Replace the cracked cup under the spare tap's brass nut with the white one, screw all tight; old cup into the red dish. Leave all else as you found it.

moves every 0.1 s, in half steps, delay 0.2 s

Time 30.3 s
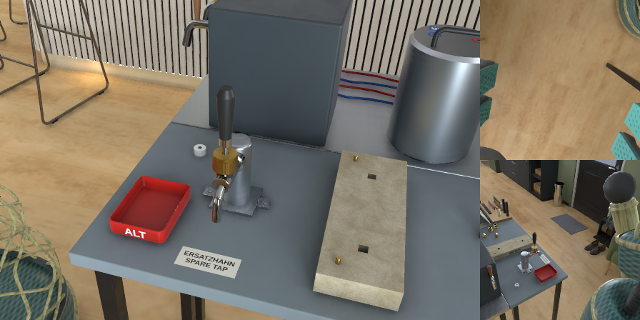C536 R411578299501600500521500598112e389478410

hold
R512498516500490500500
R533494542500476500500
R551490564499466502500
R562490576499464502500e458484539
R567492580502464501500e439476527
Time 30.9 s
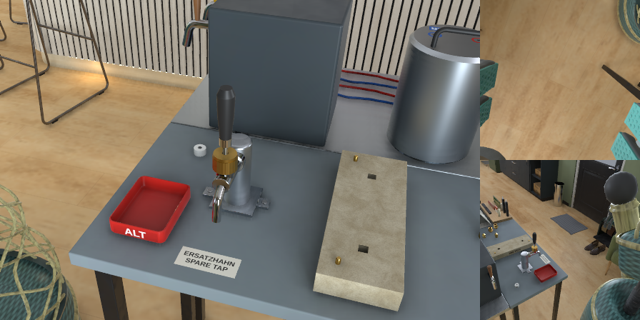C536 R415577305500600500509500600112e387477413

R567490580503464499500e438476518
R568488582501464498500e448482517
R570490583501464498500e448480506
R568490582503464499500e458486506
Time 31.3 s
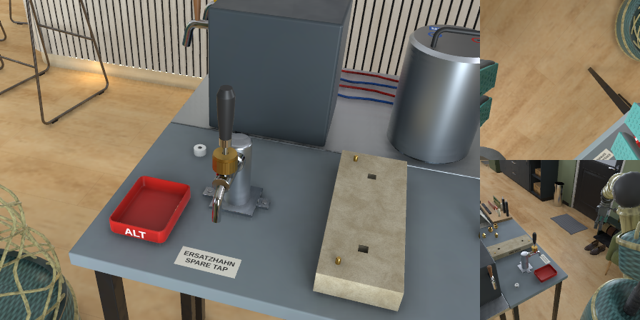C536 R429575322499600500482500598112e377474421

R567490580503464499500e471492505
R569490581503464499500e466488489
R568490582501464498500e473488487
R567490580501464498500e483494493
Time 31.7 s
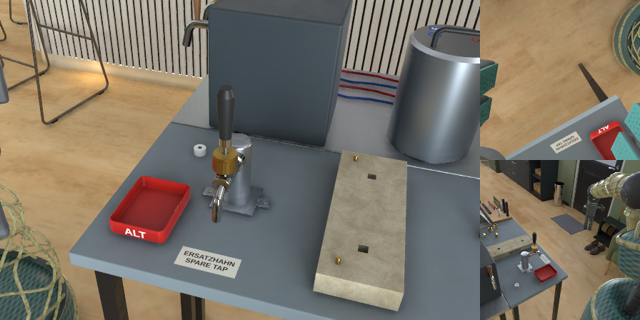C536 R444573340499600499456500590112e370471424

R570490583503464499500e490496486
R570492583503464499500e497496484
R567492580503464499500e505500491
R568492582503464499500e513504498
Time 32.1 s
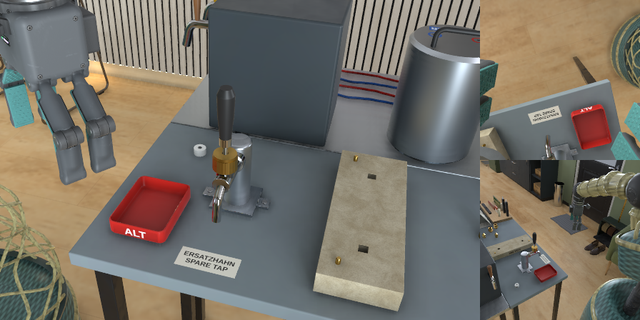C536 R459571358499600499434500575112e366470422

R570492583501464498500e521506500
R569492581501464498500e523506501
R567492580502464501500e520504475
R568492582502464501500e523504459
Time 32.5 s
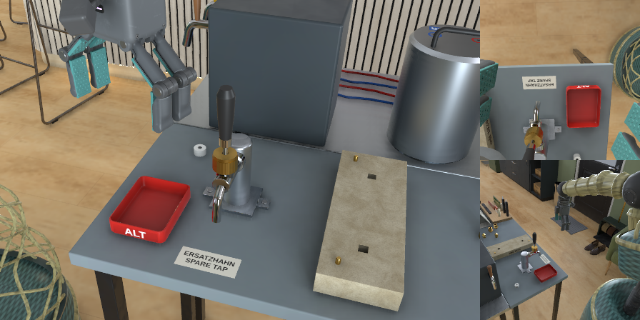C536 R473570376500600499416500554112e368470422

R570492579503464499500e530508472
R564494575501474498500e534512492
R554498567501488498500e532510485
R535500542e520504477
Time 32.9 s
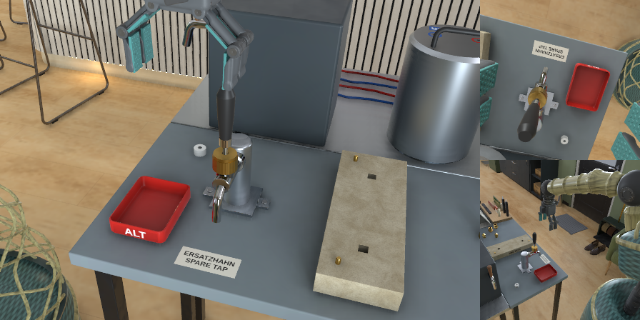C536 R487568394499600500405500530112e374472418

R514500515
hold
R500498500
hold
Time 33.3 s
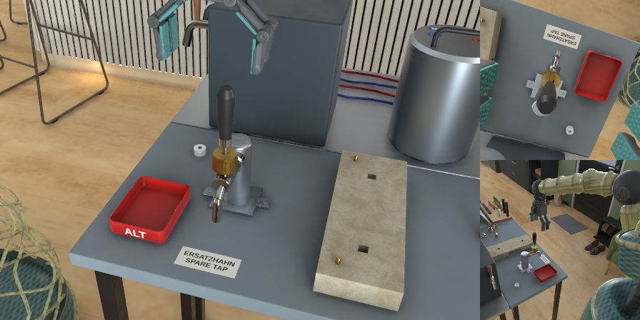C536 R493568401500600500404500528112e379473416

hold
hold
R498498499
hold
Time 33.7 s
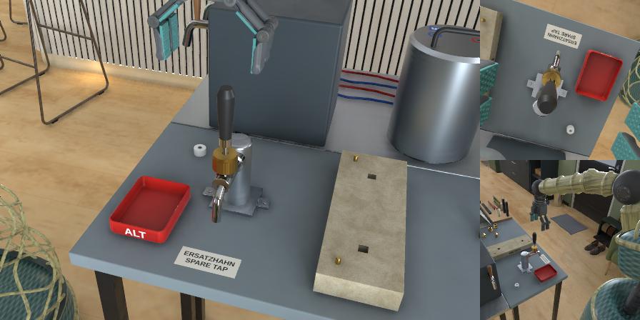C536 R493568401500600500404500528112e379473415

R501500498
hold
R500500500
R501500504500504500460
R510504516500516500460
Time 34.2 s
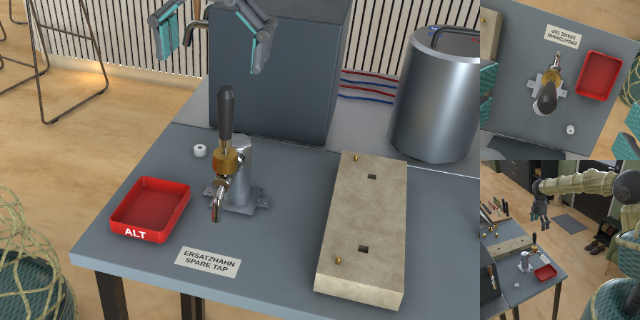C536 R493568401500600500404500528112e379473415

R517508526500534500460e516510516
R512508521500562500460e512510527
R504504508500582500477
R501500504500590500500e506510546
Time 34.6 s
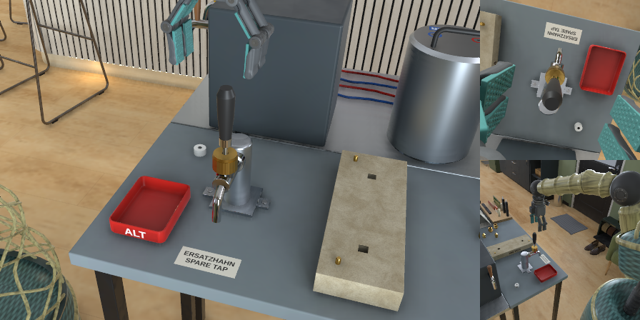C536 R495569404500600500408500540078e381475418

R503500505500592500500e503504518
R502502501500592500500e501500503
R502502501501592498500e501502503
R503502505501592498500e500498494
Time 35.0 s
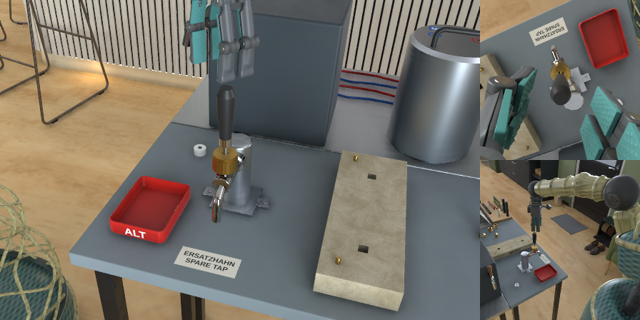C536 R496569406500600500451500587056e382476425

R503500505500592500500e501498492
R502500501500592500500e501500496
R501502503500592500500e502502501
R501502504500592500500e502500501
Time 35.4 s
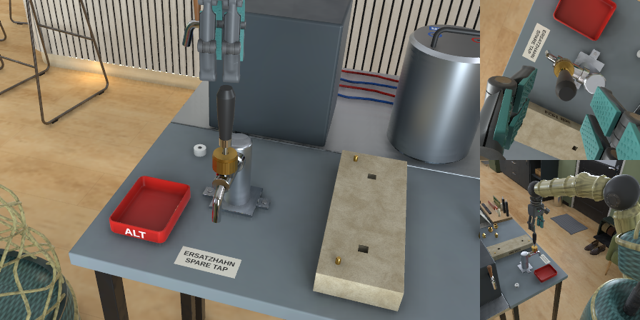C536 R497570406500600500518500598056e383476425

R501502504500592500500e502500501
R501502503500592500500e502502501
R501500503500592500500e501502503
R501500503500592500500e501502504
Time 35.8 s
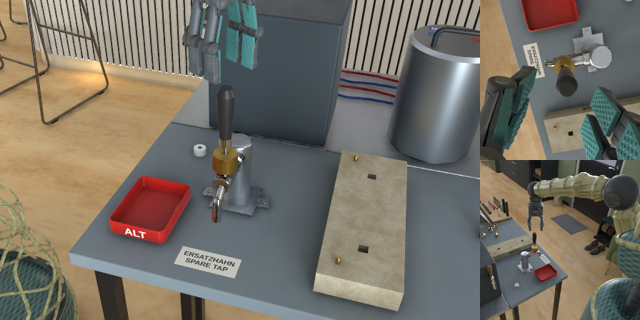C536 R497570406500600500577500564056e383476425

R501500503500592500500e500498494
R503502503500592500500e501498490
R503502503500592500500e500498494
R501502504498592499500e501500498
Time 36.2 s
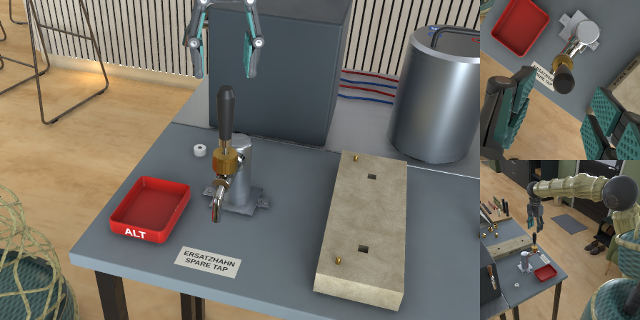C536 R497570407500600500600500501056e383477425

R501500504498592499500e498500499
R501500503501592498500e499502502
R502516501501580498500e504500489
R500542500500558500500e511502478
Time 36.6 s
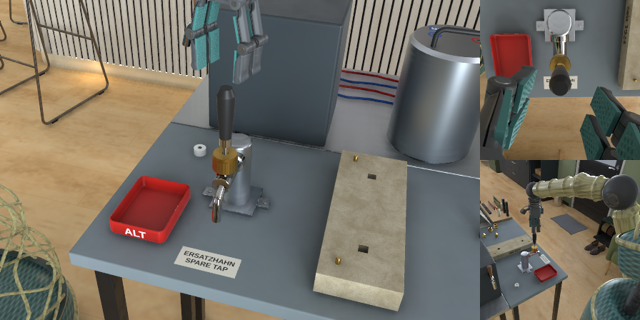C536 R498571408500600500578500437056e384477425

R500560500500542500500e518508495
R499564502500536500500e522512511
R499552504500534500500e518508504
R499536502500534500500e513506500
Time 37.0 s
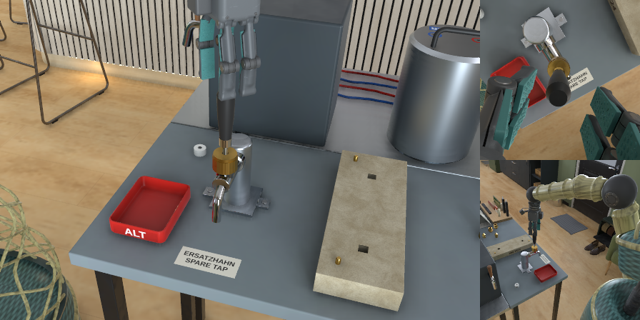C536 R498578408500600500540500408056e386478423

R499520497500528500500e506504506
hold
hold
R500500500
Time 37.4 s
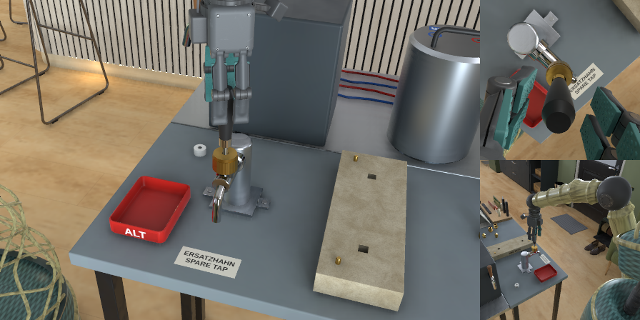C536 R498587408500600500515500401056e389479424

R500500500500500500460
R500500500500500500460
R500498500500500500460
R500500500500500500462
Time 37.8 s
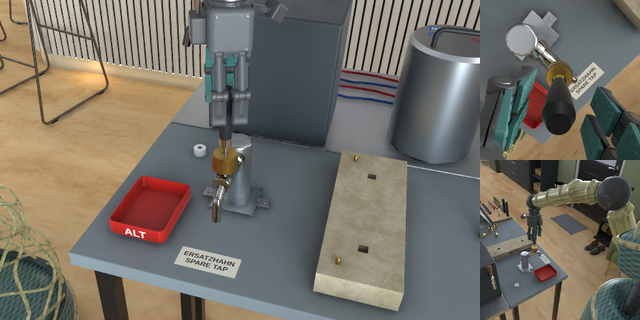C536 R498587408500600500515500401055e389479424

hold
hold
R500500500500476500500
R500500500500432500500
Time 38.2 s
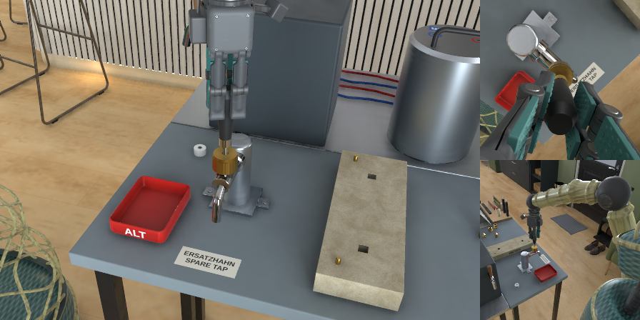C536 R498587408500600500515500401022e389479425

R500500500500398500500e496488406
R500500500502388501500
R500500500502388501500
R500500500502390501500e505502390
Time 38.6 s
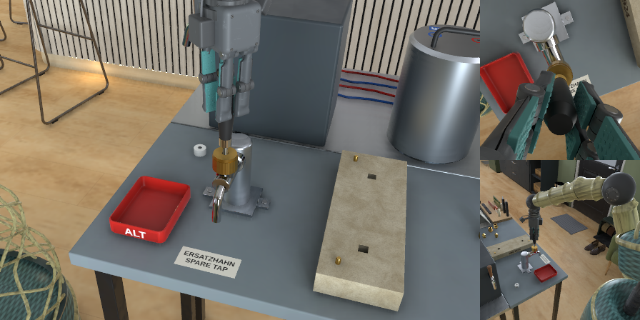C536 R498587408500600499564499423022e389478414

R502500501501390503500
R502500501503390503500e511516392
R502500501501390503500
R502500501501390503500e514528397
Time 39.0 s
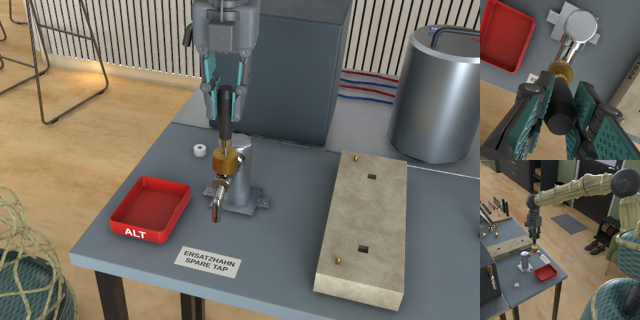C536 R498587408500600499600500495022e389478393

R502500501501390503500
R502500501501390503500e517538407
R501500503502390501500
R501500503502390501500e520544416
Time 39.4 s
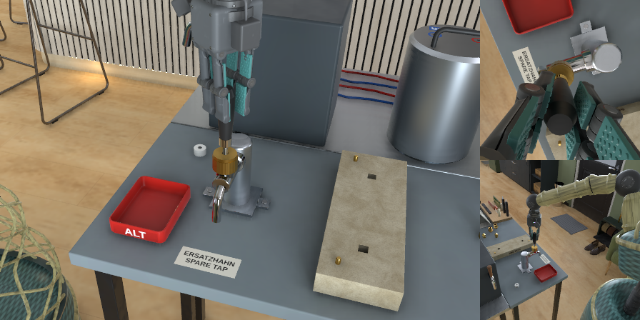C536 R498587408500600499571500570022e392483372

R501498503500390500500
R502498501499390502500e521550427
R502498501501390503500
R502498501501390503500
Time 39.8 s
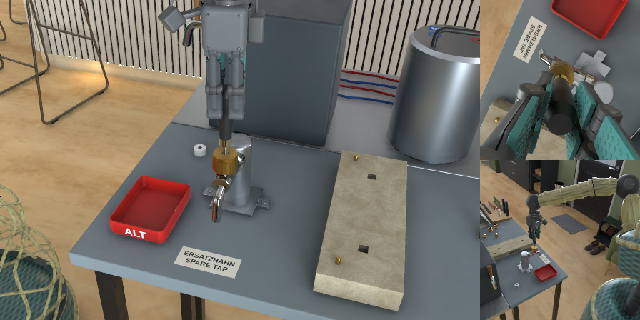C536 R497587408501600499496501600022e395492355

R501498503500390500500e521550446
R501498503500390500500
R502498501501390503500e523552455
R502498501499390502500
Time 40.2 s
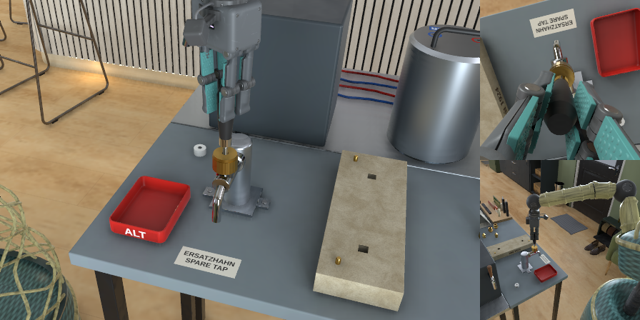C536 R497587408500600499424501565022e400502342

R504498501499390502500e522550463
R504498501499390502500
R504498501499388502500e520546471
R504498501499388502500
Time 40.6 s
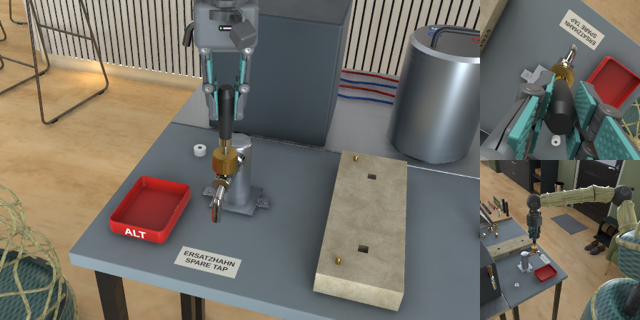C536 R497587408500600500401500489022e404513333

R504498501499390502500e520544477
R504498501499390502500
R504498501499390502500e520542483
R504498501499392502500
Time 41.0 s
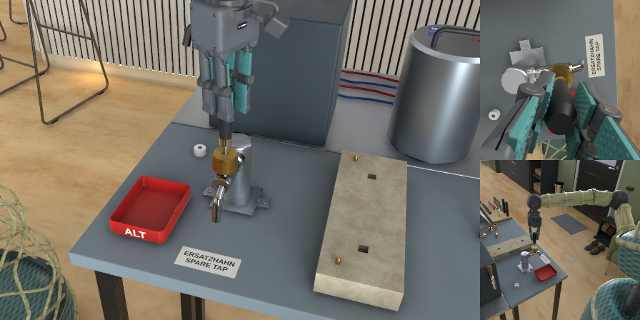C536 R497587408501600500441501419022e408522327

R504498501497394501500e518538489
R504498501497396501500
R504498501497412501500e515530492
R504498501499452502500
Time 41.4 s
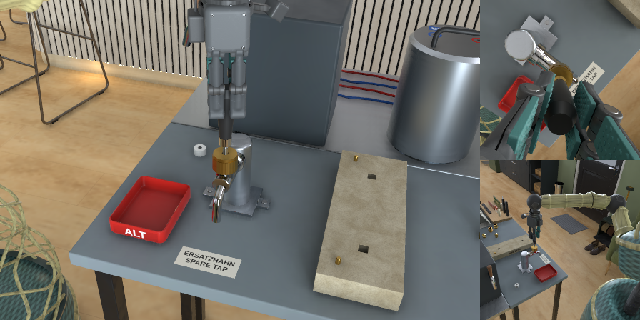C536 R497587408501600500518500402022e411530323

R504498501499484502500
hold
hold
R504498501500502500513
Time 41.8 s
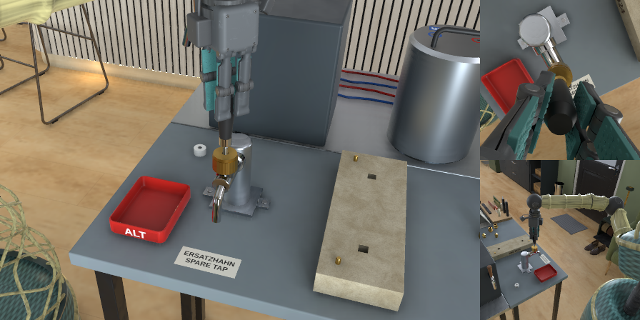C536 R497587408500600500548500412022e413535321

hold
hold
hold
R499500504499516502500
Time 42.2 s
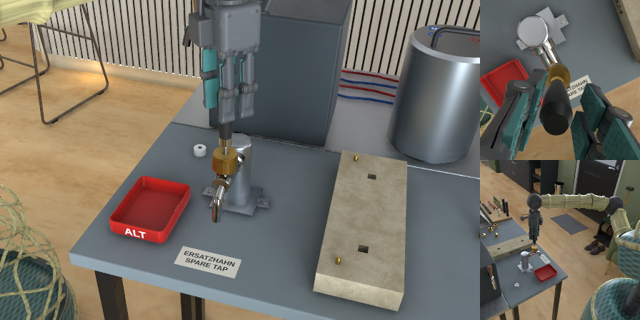C536 R498587407500600501548500412035e413535321

R499500502500558500500
R499500502500592500500e488470511
R497498501500604500500
R500500500502604501500e485466514
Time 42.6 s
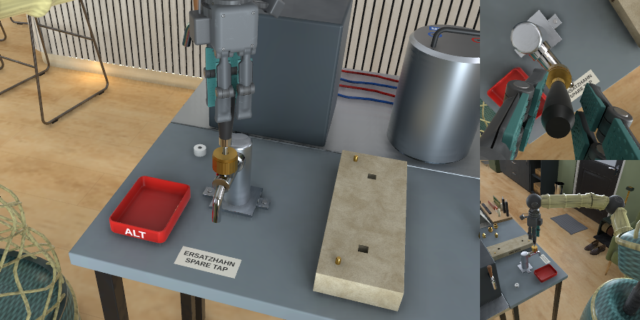C536 R498587408500600500521500402035e412532323

R500500500502608501500
R500500500500610500500e486462519
R499498502501610498500
R499498502501610498500e483460520
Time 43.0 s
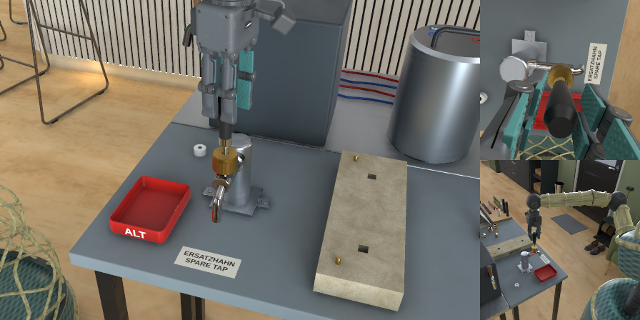C536 R498587408499600500445500417035e409525326

R498498499500610500500
R498500499500610500500e483458528
R499500502500610500500
R500498500500610500500
